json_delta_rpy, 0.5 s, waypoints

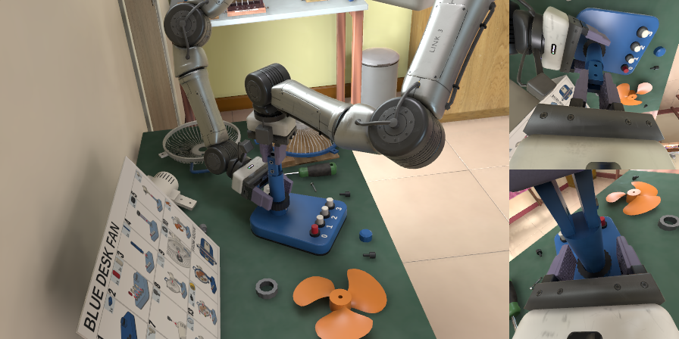R 323 -26 86, -23 94 -25, 97 23 0, 67. L 323 -28 192, -2 -1 -100, -46 89 -1, 21. Base. Camera 898 770 812, -45 -70 -55, -80 59 -9

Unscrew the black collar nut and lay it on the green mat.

{"right": {"position": {"x": -1.3, "y": -0.5, "z": 0.0}, "rotation": {"roll": -0.1, "pitch": 0.1, "yaw": -46.5}}, "left": {"position": {"x": 1.1, "y": 1.6, "z": -3.4}, "rotation": {"roll": 0.7, "pitch": -0.9, "yaw": -0.1}, "grip": 0.00}}
